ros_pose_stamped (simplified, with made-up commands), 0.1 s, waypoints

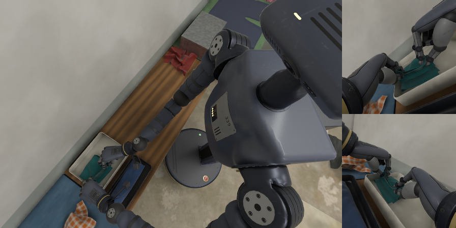R 588 88 48, 51 37 -78, 84 -1 55, 0, tips 16 37 126, 24 48 125, 9 51 127, -10 42 57, -22 41 52. L 640 157 50, 46 -30 -84, -67 50 -54, 0, tips 17 -42 125, 25 -54 127, 4 -49 125, -10 -42 57, -22 -42 52. Base. Camera 311 155 876, -8 -37 -92, -100 6 7
right_pose: {position: {x: 0.5878, y: 0.0885, z: 0.0479}, orientation: {x: 0.632, y: 0.699, z: 0.327, w: 0.072}}
right_gripper: {position: 0.0000}
right_thumb: {thumb_x: 0.0156, thumb_y: 0.0370, thumb_z: 0.1259}
right_index: {index_x: 0.0244, index_y: 0.0478, index_z: 0.1248}
right_middle: {middle_x: 0.0088, middle_y: 0.0505, middle_z: 0.1267}
right_ring: {ring_x: -0.0099, ring_y: 0.0424, ring_z: 0.0571}
right_little: {little_x: -0.0220, little_y: 0.0413, little_z: 0.0519}
left_pose: {position: {x: 0.6402, y: 0.1566, z: 0.0495}, orientation: {x: -0.433, y: 0.855, z: -0.247, w: 0.142}}
left_gripper: {position: 0.0000}
left_thumb: {thumb_x: 0.0173, thumb_y: -0.0421, thumb_z: 0.1245}
left_index: {index_x: 0.0254, index_y: -0.0537, index_z: 0.1266}
left_middle: {middle_x: 0.0043, middle_y: -0.0492, middle_z: 0.1252}
left_ring: {ring_x: -0.0099, ring_y: -0.0425, ring_z: 0.0569}
left_little: {little_x: -0.0217, little_y: -0.0415, little_z: 0.0518}
base: {forward: 0.0000, left: 0.0000, turn_left: 0.000}

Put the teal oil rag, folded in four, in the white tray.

right_pose: {position: {x: 0.5882, y: 0.0875, z: 0.0488}, orientation: {x: 0.632, y: 0.699, z: 0.327, w: 0.072}}
right_gripper: {position: 0.0005}
right_thumb: {thumb_x: 0.0146, thumb_y: 0.0370, thumb_z: 0.1248}
right_index: {index_x: 0.0244, index_y: 0.0578, index_z: 0.1268}
right_middle: {middle_x: 0.0068, middle_y: 0.0565, middle_z: 0.1257}
right_ring: {ring_x: -0.0099, ring_y: 0.0404, ring_z: 0.0621}
right_little: {little_x: -0.0220, little_y: 0.0393, little_z: 0.0559}
left_pose: {position: {x: 0.6417, y: 0.1560, z: 0.0508}, orientation: {x: -0.433, y: 0.855, z: -0.247, w: 0.142}}
left_gripper: {position: 0.0020}
left_thumb: {thumb_x: 0.0153, thumb_y: -0.0371, thumb_z: 0.1245}
left_index: {index_x: 0.0234, index_y: -0.0567, index_z: 0.1256}
left_middle: {middle_x: 0.0063, middle_y: -0.0572, middle_z: 0.1252}
left_ring: {ring_x: -0.0099, ring_y: -0.0415, ring_z: 0.0630}
left_little: {little_x: -0.0208, little_y: -0.0388, little_z: 0.0562}
base: {forward: 0.0003, left: 0.0000, turn_left: 0.001}
